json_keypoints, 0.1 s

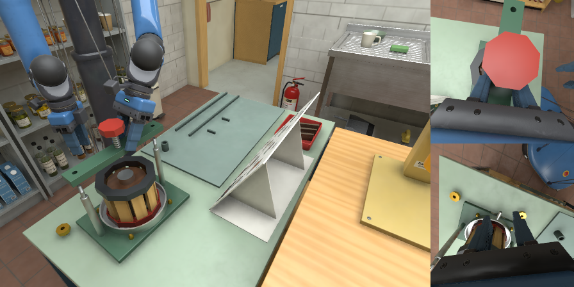R 463 -197 977, 7 0 -100, -81 58 -6, 40. L 621 -103 1043, 17 -50 -85, -95 -32 0, 40. Base. Camera 1174 -204 1420, -66 45 -60, 57 82 -1
{"right": {"points": [453.7, -197.6, 1096.6, 487.0, -214.5, 978.7, 438.4, -180.0, 975.2]}, "left": {"points": [600.6, -43.2, 1144.9, 592.6, -112.8, 1043.0, 649.2, -93.6, 1043.0]}, "base": [0.0, 0.0, 0.000]}

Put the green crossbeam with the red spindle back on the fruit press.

{"right": {"points": [452.9, -197.2, 1097.1, 486.3, -214.0, 979.2, 437.6, -179.5, 975.7]}, "left": {"points": [605.6, -43.9, 1132.6, 607.7, -111.6, 1031.6, 645.2, -98.6, 1031.5]}, "base": [0.0, 0.1, 0.000]}
